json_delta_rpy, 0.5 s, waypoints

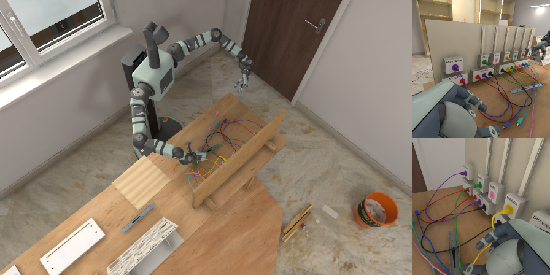R 530 -258 169, -35 57 -75, 92 35 -16, 15, tips 12 20 105, 12 59 105, 5 37 62, -8 34 55. L 521 284 199, -40 -68 -62, -86 50 0, 15, tips 13 -20 104, 13 -59 105, 6 -37 62, -8 -34 55. Base. Camera 891 -1014 1892, -19 44 -88, 88 48 5

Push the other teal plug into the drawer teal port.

{"right": {"position": {"x": 24.5, "y": 165.1, "z": -79.4}, "rotation": {"roll": -10.1, "pitch": -7.2, "yaw": -13.0}, "thumb": {"thumb_x": -0.2, "thumb_y": 0.1, "thumb_z": -0.1}, "index": {"index_x": -0.2, "index_y": -0.5, "index_z": -0.2}, "middle": {"middle_x": -0.1, "middle_y": -0.7, "middle_z": 0.7}, "ring": {"ring_x": 0.0, "ring_y": 0.0, "ring_z": 0.1}}, "left": {"position": {"x": 0.0, "y": 0.9, "z": -0.2}, "rotation": {"roll": 0.1, "pitch": 0.0, "yaw": 0.0}, "thumb": {"thumb_x": -0.1, "thumb_y": 0.2, "thumb_z": -0.1}, "index": {"index_x": 0.0, "index_y": -0.4, "index_z": -0.4}, "middle": {"middle_x": 0.0, "middle_y": -0.1, "middle_z": 0.2}, "ring": {"ring_x": 0.0, "ring_y": 0.0, "ring_z": -0.5}}, "base": {"forward": 0.0, "left": -0.1, "turn_left": 0.0}}
